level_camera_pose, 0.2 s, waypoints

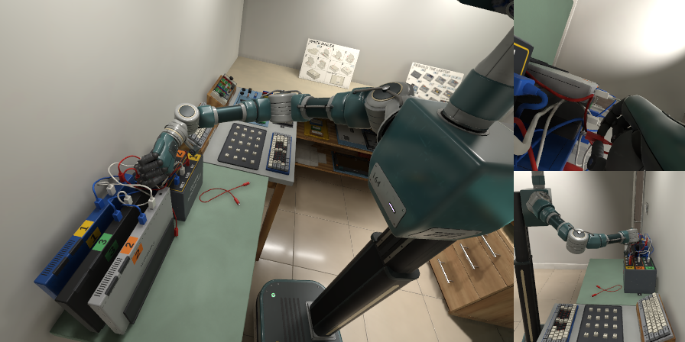R -235 472 422, -78 36 -50, 52 -6 -85, 1, tips 18 35 106, 19 56 108, 6 45 63, -10 42 56, -22 42 51. Base. Camera 716, 11 68 73, 99 -16 0
R441618355422536450552494415001t500500500i500500500m500500500r500500500l500500500 B500500500

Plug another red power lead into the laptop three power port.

R442618351422537450552495414001t500504498i501495498l501499501
